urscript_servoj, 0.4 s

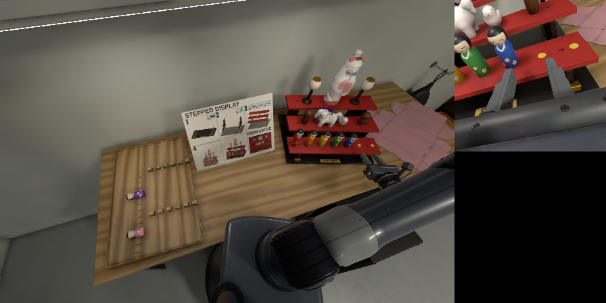R joints 63 76 73 102 65 32, 502 -425 125, 96 7 -26, 7 -100 0, 42. Torso joints 573. Base. Head 6 57. Camera 10 159 825, 54 6 -84, 10 -99 0
servoj([1.0940, 1.3210, 1.2753, 1.7856, 1.1350, 0.5514])
rq_move(157)
set_torso([0.573])
set_base([0.000, 0.000, 0.0000])
set_head([0.1049, 0.9953])

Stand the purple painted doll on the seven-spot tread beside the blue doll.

servoj([1.0613, 1.2387, 1.3930, 1.7194, 1.0908, 0.5090])
set_base([0.000, 0.000, 0.0001])
